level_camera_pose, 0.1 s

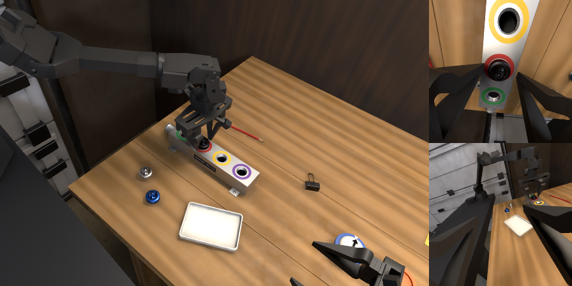R 173 415 149, -77 11 63, 63 3 77, 66. L 22 550 496, -2 100 -1, -67 -2 -74, 49. Camera 610, 7 74 66, 100 -9 0
R543604287423511563563503577066 L505638374498600499433498426049

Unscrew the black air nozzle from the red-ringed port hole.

L505638374498600499409498459049
